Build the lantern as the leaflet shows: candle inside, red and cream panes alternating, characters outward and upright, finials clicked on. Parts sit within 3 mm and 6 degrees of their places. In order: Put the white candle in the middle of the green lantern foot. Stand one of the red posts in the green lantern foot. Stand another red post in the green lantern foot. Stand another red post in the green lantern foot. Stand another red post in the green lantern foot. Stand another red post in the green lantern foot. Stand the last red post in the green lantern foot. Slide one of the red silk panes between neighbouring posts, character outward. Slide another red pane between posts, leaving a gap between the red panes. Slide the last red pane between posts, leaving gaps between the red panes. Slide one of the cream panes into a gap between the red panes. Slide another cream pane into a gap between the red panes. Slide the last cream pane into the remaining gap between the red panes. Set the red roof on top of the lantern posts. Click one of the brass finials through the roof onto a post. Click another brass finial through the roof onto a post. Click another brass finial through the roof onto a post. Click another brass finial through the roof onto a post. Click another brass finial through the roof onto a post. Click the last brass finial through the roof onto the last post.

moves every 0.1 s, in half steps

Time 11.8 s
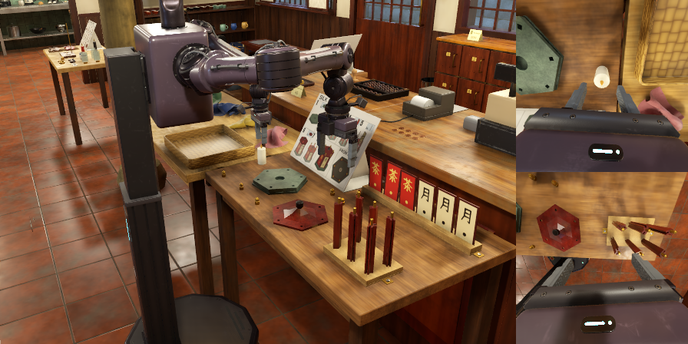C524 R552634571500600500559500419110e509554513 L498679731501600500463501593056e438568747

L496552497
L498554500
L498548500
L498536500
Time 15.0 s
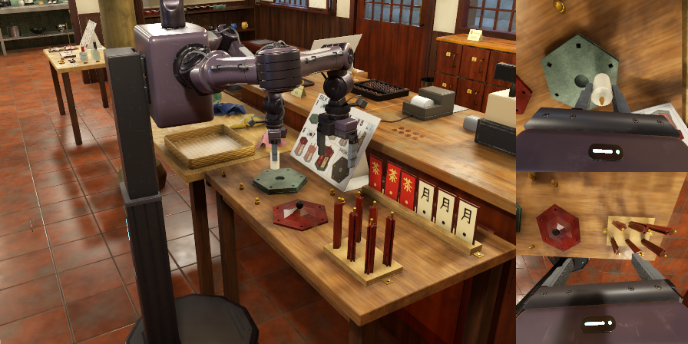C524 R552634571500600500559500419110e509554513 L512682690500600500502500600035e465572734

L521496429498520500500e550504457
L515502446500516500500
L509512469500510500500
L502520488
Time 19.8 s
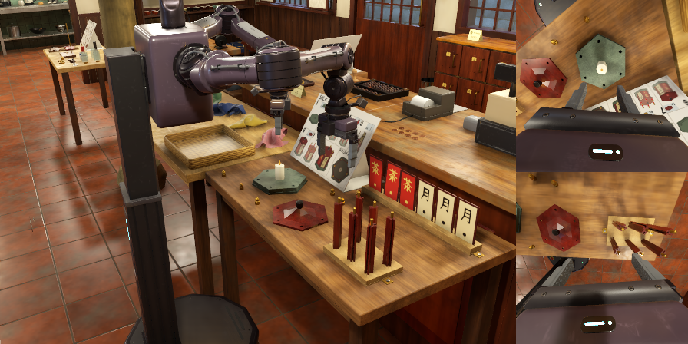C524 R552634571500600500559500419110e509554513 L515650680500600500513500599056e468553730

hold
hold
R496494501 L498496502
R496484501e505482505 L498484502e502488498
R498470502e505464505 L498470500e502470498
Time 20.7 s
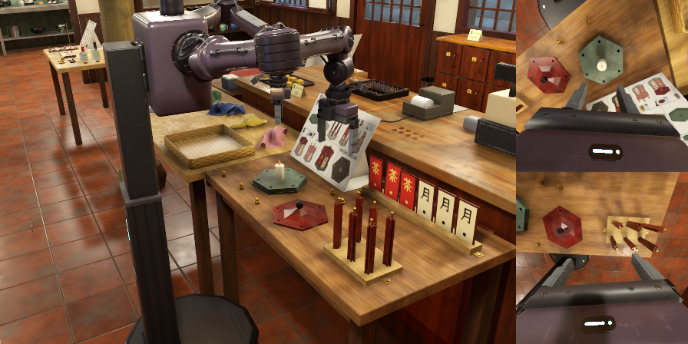C524 R552623571500600500558500419110e509544513 L515638680500600500513500599056e468542730

R496462501e505460505 L498462502e502464498
R498460502e505460505 L498460502e502464498
R498462500e505460505 L496462501e502464498
R496462499e505460505 L496462501e502464498
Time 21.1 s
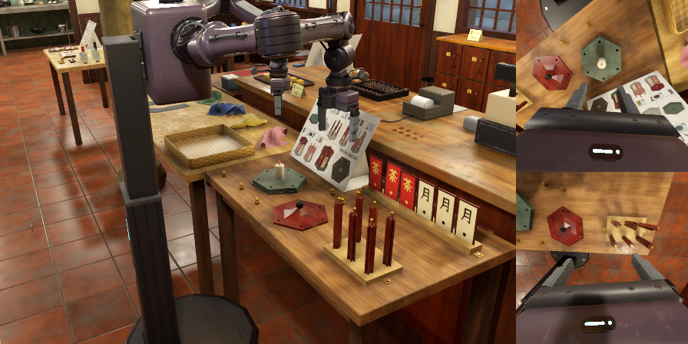C524 R552614571500600500559500419110e509535513 L515630680499600500513500599056e468534730

R496460501e505460505 L498462502e502464498
R496464501e505460505 L498466500e505466497
R498474502e507462506 L496476499e507470497
L496490501
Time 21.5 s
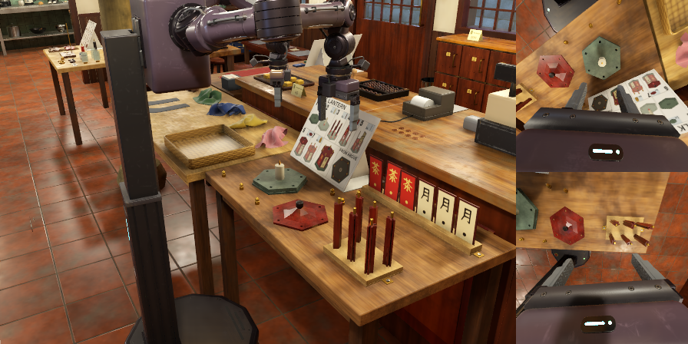C524 R552607571500600500559500419110e509527513 L515623680499600500513500599056e468526730

hold
hold
L498496502
hold
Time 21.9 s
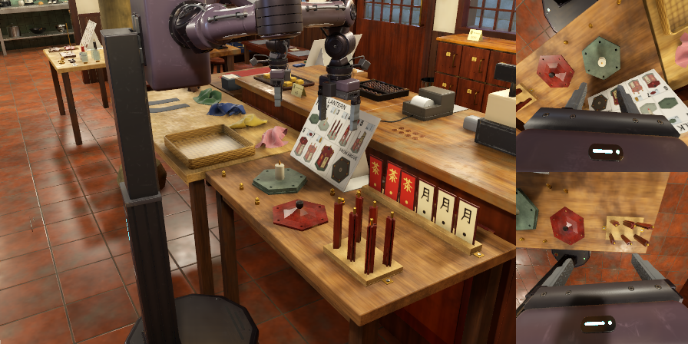C524 R552607571500600500559500419110e509526513 L516623680499600500513500599056e469526730

hold
B501496499
B502489498
B503481496
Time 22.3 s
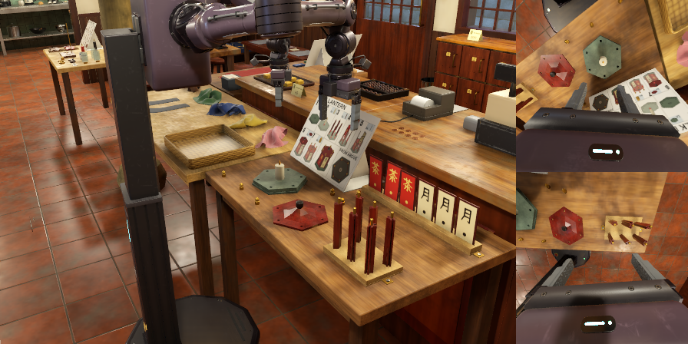C524 R553607569500600500558500419110e510526511 L517623678500600500513500599056e470526728

B505475494
B506468493
B507462491
B508457490
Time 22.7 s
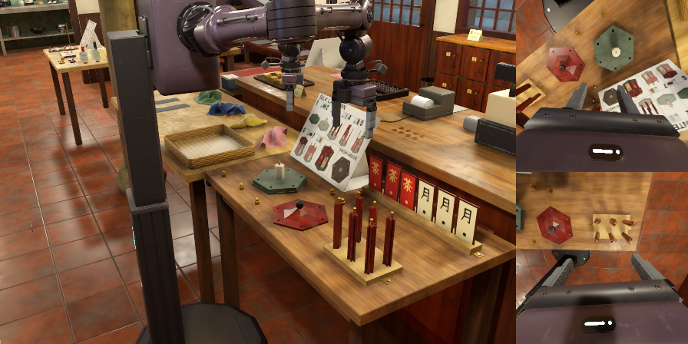C524 R561607552500600500556500417110e515526497 L527623662499600500516500599056e480526715

R496498497 B509453490
B509449489
B510447488
B510445487
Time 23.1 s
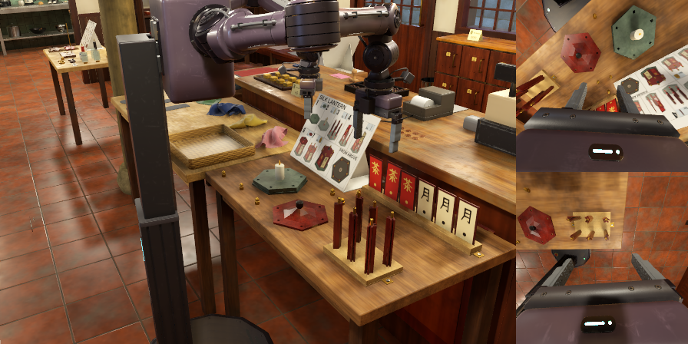C524 R571607527500600500553500415110e523526475 L541623638499600500519500598056e495526693

B510443487
B510442487
B511444487
B510445488
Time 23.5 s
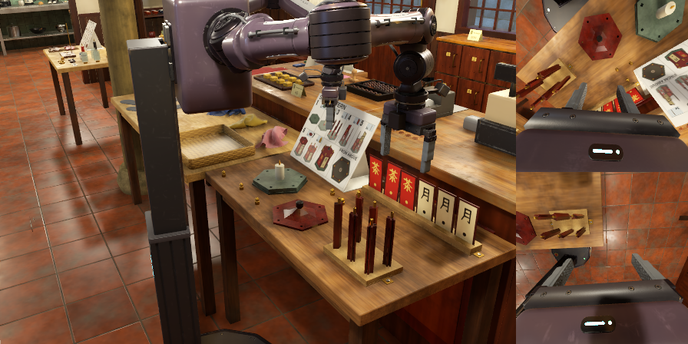C524 R581607498500600500550500413110e531526448 L556623610499600500523500597056e512526668

B510448489
B509451489
B508456490
B507461491
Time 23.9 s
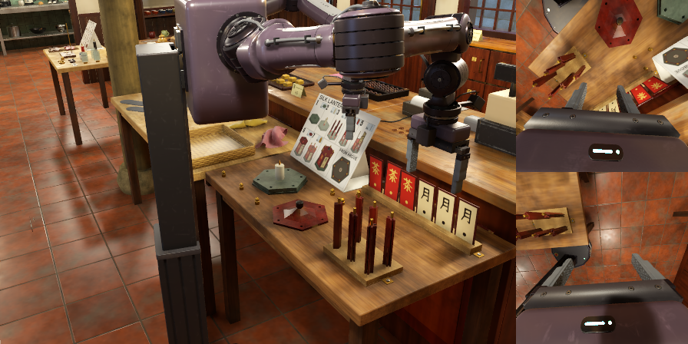C524 R588607475500600500547500412110e537526426 L567623588499600500526500596056e525526646

B507466492
B506472494
B504479495
B502486497
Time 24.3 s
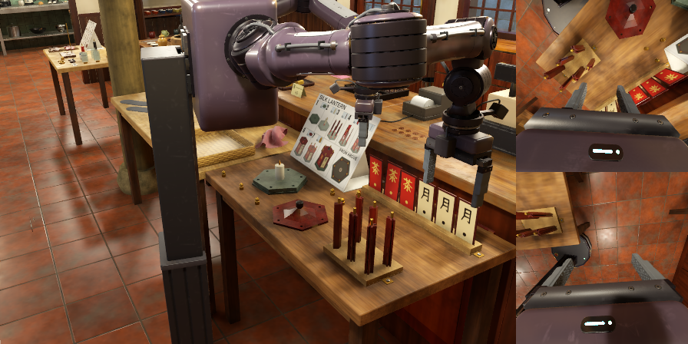C524 R592607462500600500545500411110e540526413 L573623575499600500528500596056e533526633

B501493498
hold
hold
hold
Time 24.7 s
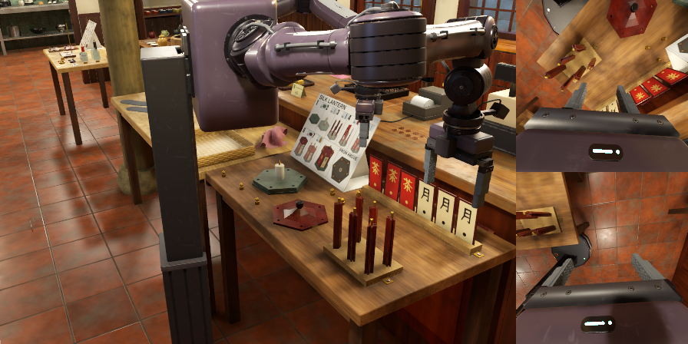C524 R591607462500600500545500411110e540526411 L572623575500600500528500596056e534526631

hold
hold
hold
hold
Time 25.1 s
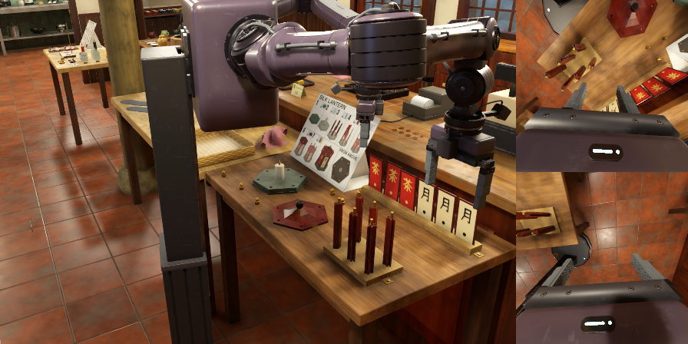C524 R592607461500600500545500411110e540526411 L573623574499600500528500596056e534526631

hold
hold
L496500502500502500480
L496510498500508500500
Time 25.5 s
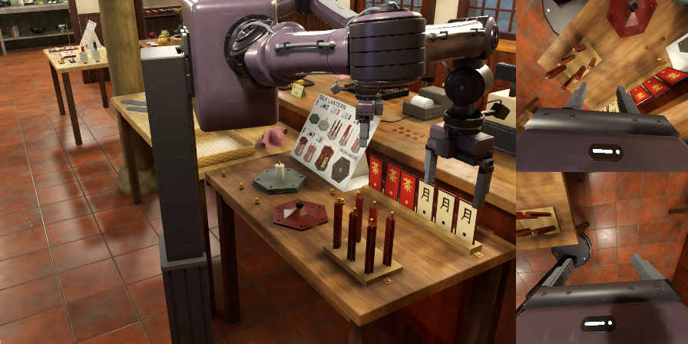C524 R592607461500600500545500411110e540526411 L573623574499600500530500595056e534526631

L496522494500518500500
L495534490500526500500
L493540488500530498500
L493542488500532498500
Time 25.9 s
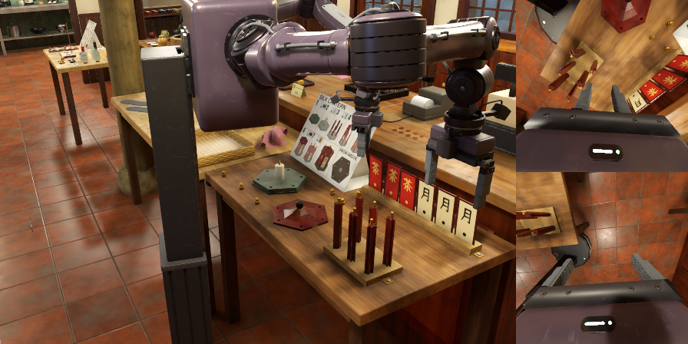C524 R592607461500600500545500411110e540526410 L572631572500600501549500587036e537529629

R496498502 L493544488498534500500
L493544488498536500500
L493544490500536498500e515514481
L493544486500534498500e517512477
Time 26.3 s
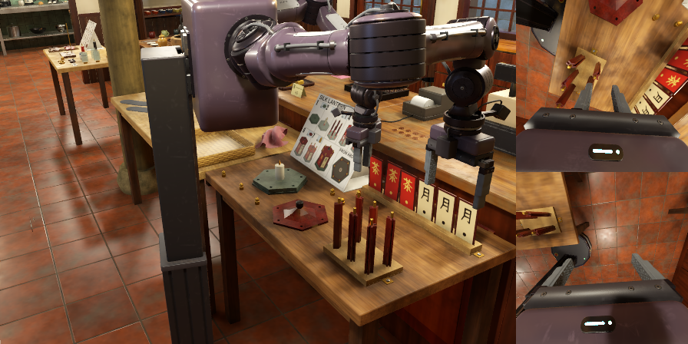C524 R592607461500600500545500411110e540527410 L571642569500600500571500571036e540533625

L493544486498534500500
L493540488498532500500
L493538490500530498500
L494530494500524498500
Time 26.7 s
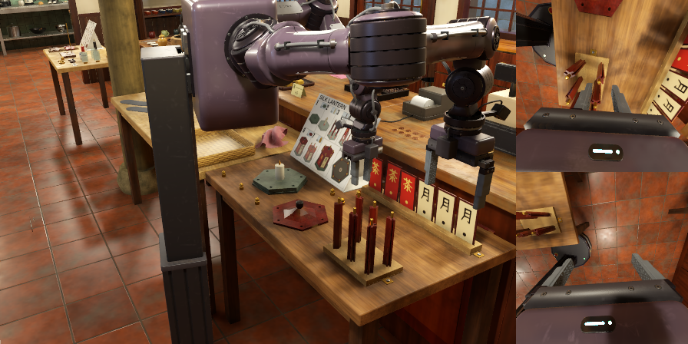C524 R592607461500600500545500411110e540526410 L570650566500600500584500553036e543537620

L494520496500518500500
L496510498
hold
hold
hold
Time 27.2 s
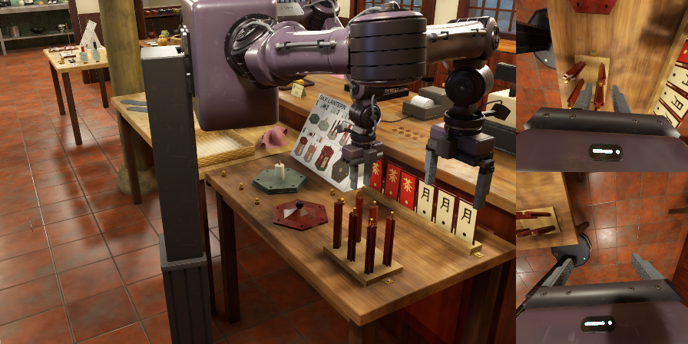C524 R592607461500600500545500411110e540526410 L570653565500600500589500547036e544539619

L496518502
L496540502
L496552500e500550494
L498554502
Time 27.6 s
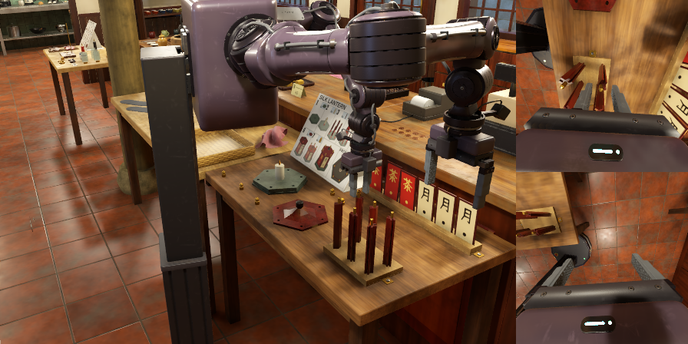C524 R592607461500600500545500411110e540526410 L569661565500600500588500547036e544545618

L498546504
L498534502
L496520500
hold
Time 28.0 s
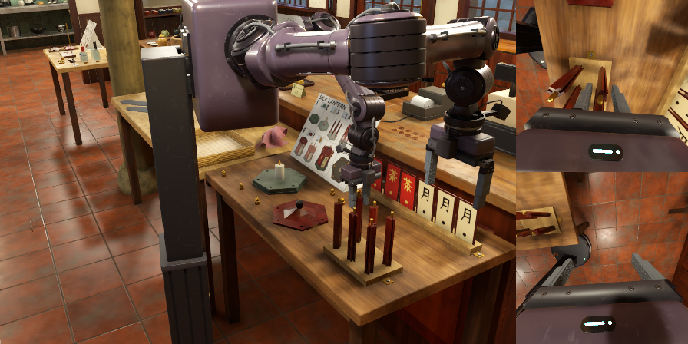C524 R592607461500600500545500411110e540526410 L569669565500600500588500547036e544551616

hold
L498498502498500498473
hold
L498498502500500500500
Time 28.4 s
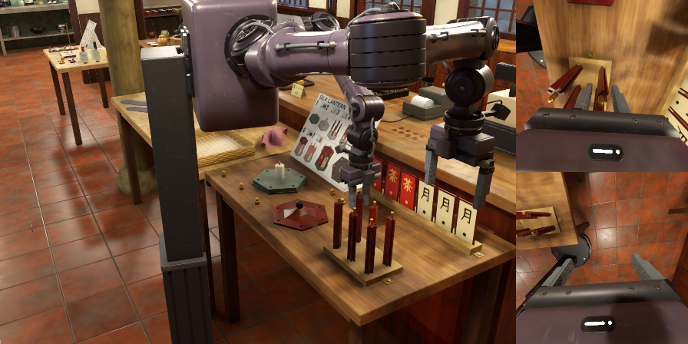C524 R592607461500600500545500411110e540526410 L569669565501600499588500547036e544551617

hold
hold
hold
L498496502
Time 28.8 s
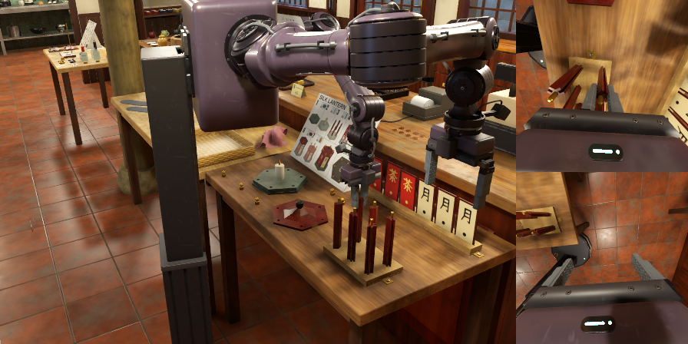C524 R592607461500600500545500411110e540526410 L569669565500600500588500547019e544551616

L498486502
L498476502
L496472502
L496474502
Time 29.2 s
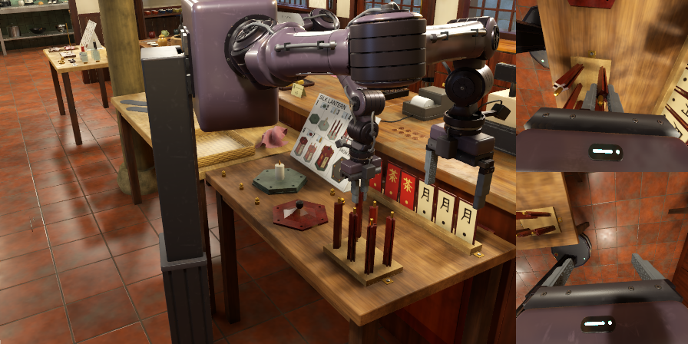C524 R592607461500600500545500411110e540526410 L569665565500600500588500547019e544548618

L498484502
hold
hold
L491496524500502500500
